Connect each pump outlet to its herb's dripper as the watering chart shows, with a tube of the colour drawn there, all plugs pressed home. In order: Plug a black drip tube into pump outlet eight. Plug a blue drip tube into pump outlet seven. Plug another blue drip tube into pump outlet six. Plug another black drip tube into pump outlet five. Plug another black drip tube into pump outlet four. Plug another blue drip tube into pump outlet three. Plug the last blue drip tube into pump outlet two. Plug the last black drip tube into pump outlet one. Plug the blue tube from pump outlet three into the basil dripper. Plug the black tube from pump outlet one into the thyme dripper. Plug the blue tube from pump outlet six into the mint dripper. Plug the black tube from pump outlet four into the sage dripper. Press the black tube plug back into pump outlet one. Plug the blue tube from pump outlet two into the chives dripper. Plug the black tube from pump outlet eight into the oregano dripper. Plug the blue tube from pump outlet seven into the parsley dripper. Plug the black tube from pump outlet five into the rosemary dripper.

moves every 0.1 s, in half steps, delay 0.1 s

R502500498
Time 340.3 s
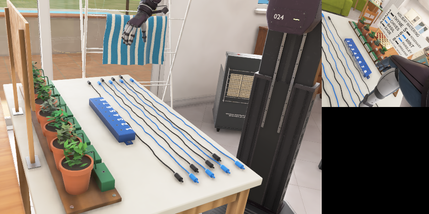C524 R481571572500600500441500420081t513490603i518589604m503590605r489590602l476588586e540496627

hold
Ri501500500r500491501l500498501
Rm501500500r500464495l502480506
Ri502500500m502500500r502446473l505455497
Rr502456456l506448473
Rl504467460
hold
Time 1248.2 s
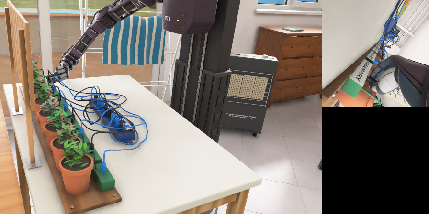C524 R389620572434517427574499433010t511528604i520549604m505549605r491536547l482535543e439559634

Rt504508498
Rt503506499m500497499
R502500498t501502500i500499500m500499500
R502498498t500499500i500501500m500501500
Rt500497500i500503500m500503500
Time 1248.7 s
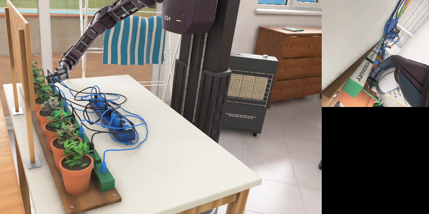C524 R389620572434518427574499433012t511526605i520550605m505550605r491536547l482535543e439559635

R500498498502500498500i500504500m500503500
R500492498510502490500t500498500i500503500
R500488498520504482500m500502500r500500501l500499502
R500486498526504476500t501499500i500501501r500498505
R500486498528504474500t501500500l501498505
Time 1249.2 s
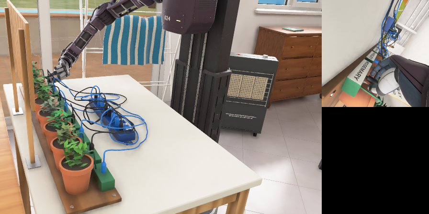C524 R389620572435530430573499431018t511524605i520554605m505554605r491536548l482535544e438555637

R500484498528504474500m500501500r500499503l500499503
R500486498526504474500t501500500r500500502l500500503
R500486498526504474500r500500502l500500501
R500486498526504474500l500500501e480458492
R500486496526504474500r500500502l500500501
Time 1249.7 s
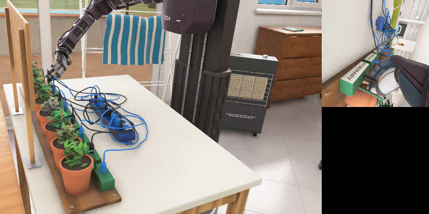C524 R389617572444561445570499428019t512524605i520555606m505555605r491534554l482533548e433541640

R498486498526504474500r500500502
R498488496526504472500
R498488496526504472500l501500501
R498492496526506472500
R498494496526506472500
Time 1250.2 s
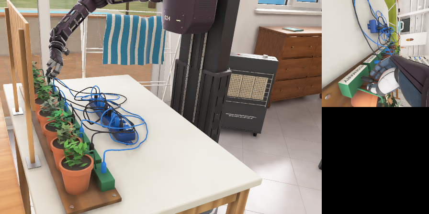C524 R388615572459583462567500426019t513524605i520555606m505555605r491534556l482533550e428534635

R498496496524506472500l500499500
R498496496524504472500
R498496496520504478500
R500496496514504484500
R502498498508502490500
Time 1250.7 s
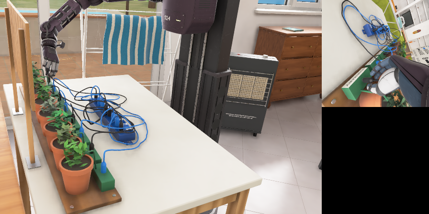C524 R388615572475594479564500423019t513524605i520555606m505555605r491534556l482532550e425532627

hold
hold
hold
R500498498t500506500i500494500m500495500
hold
R500498498t500506500i500494500m500495500
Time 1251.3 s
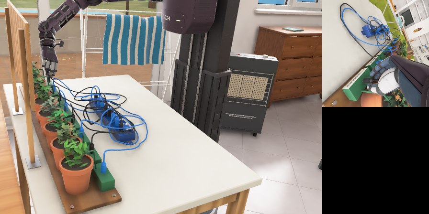C524 R387615572478596481564500423014t513526605i520552606m505553605r491534556l482532550e424532625

R502498498t500505499i499497499m500498499
Rt501514495i498492497m499494497r500500498l500501499
R504500500t501508497i499495498m500497498l501501498
R504502502m500497499r500500497
R506504502l500500498
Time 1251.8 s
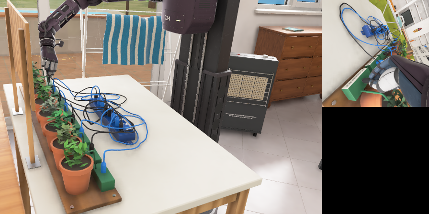C524 R388615571478596481564500423002t513533603i520547605m505549604r492534554l482533548e424532624

R504508502i499497499
R504512502t501507498i499496499r500501498l500500499
R502514502t501508497m500496499
R500516502t501510497i499496499m500495499
R502518502t501511496i499495498m500494498
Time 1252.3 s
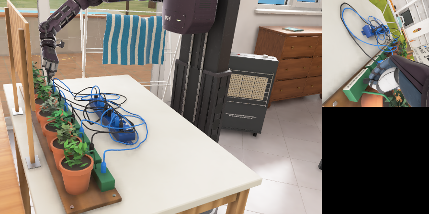C524 R388615572478596481564499423002t512533603i520545605m505549605r492535551l482533547e424532625

Rt502512496
R502516498t503513496i499494498m499492497r500500499l500500499
Rt503514495m499491496
Rt503515494i498494497r500500498l500501499
R500508498t503512495i499495498l500501499
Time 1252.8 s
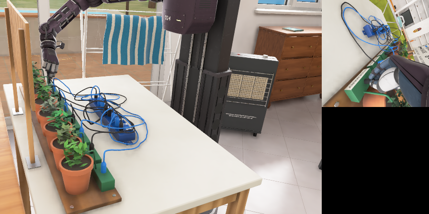C524 R388617572478596481564499423001t511534603i520544604m505550606r492535551l482534546e424533624

Rt504513495i499494498r500501498
R498508498t504514494m500490495l500500499
Rr500501498l500500498
Rt503513495m500491496
Rt503511496i498496498l500501499
R500506498t503509497i499498499m500492497
R502502498t502502499i500503500m500497498r500500501l500500502
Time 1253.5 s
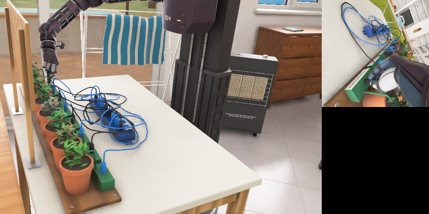C524 R388617572478596481564499423000t511534603i520544604m504551606r492536548l481535543e424533624

R502500498t502493501i501509501m501502499r500498505l501498503
R502496498t502490501i500511501m501504499r500498507l501498506
R502494500t502489501i500510501m501505500r500498506
R502492500t500494501i499505500
R504492500i500501500m500501500
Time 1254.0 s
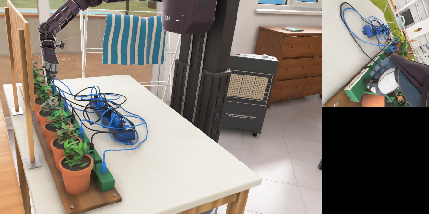C524 R388616572478596481564500423020t513523604i520555605m506555605r492534555l482533549e424532625

R504492500l500500501
R504490500t500501500
R506486502
R506486502
hold
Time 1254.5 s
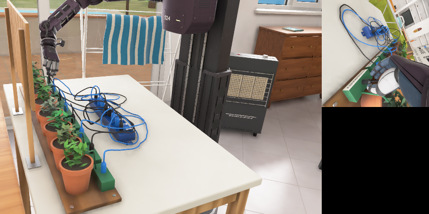C524 R389614572478596481564500423019t513524605i520555605m505555605r492534555l482533550e424531626

hold
hold
R504492500t500496500i500504500m500504500
R506482502
R508472506
R512468508
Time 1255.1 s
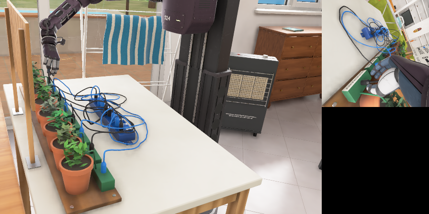C524 R389612573478596481564500423024t513521605i520558605m505558605r492534555l482533550e425529628

R522466516
R534466526500500502500
R550460536496500506500
R562450542490500510500
R574444547486500514500
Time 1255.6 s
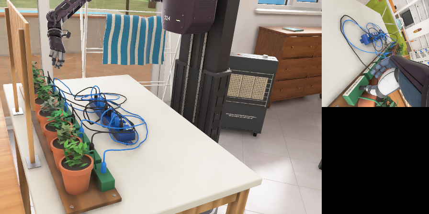C524 R397602579475595480564500423027t513520605i520559605m505559605r492534555l482533550e432523645

R580444547486500516500
R586452549486500518500
R588462549486498518500
R584474545486498514500
R572480539488500512500
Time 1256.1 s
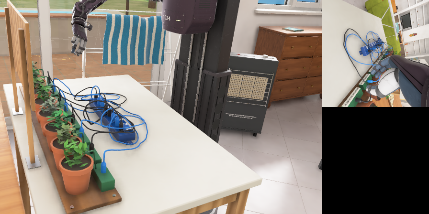C524 R415591590462587470564501423027t513520605i520559605m505559605r492534555l482533550e451523666

R554486528492500508500
R538490520494500506500
R520496508
R508498502
hold
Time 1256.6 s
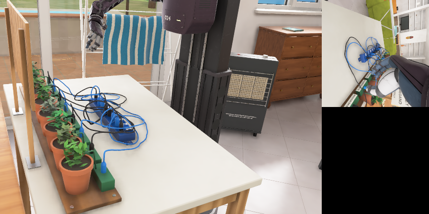C524 R427587597456582463563500423027t513520605i520559605m505559605r492534555l482533550e468522675

hold
hold
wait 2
R500500496
hold
hold
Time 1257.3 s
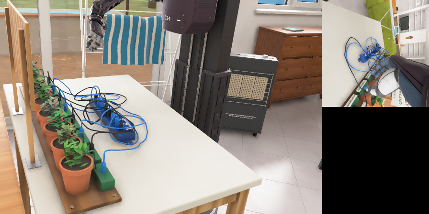C524 R427587597456582463564500423027t513520605i520559605m505559605r492534555l482533550e468522675

hold
hold
hold
hold
hold
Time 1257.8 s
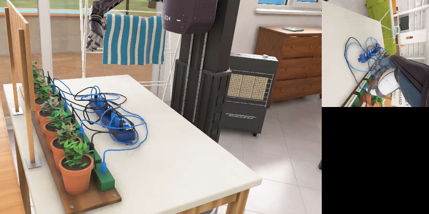C524 R427587597456582463564500423027t513520605i520559605m505559605r492534555l482533550e468522675

hold
hold
hold
hold
hold
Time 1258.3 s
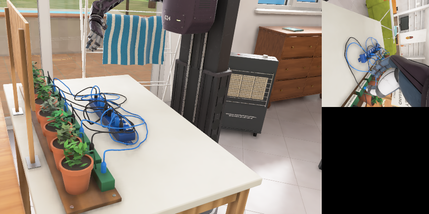C524 R427587597456582463564500423027t513520605i520559605m505559605r492534555l482533550e468522675

done
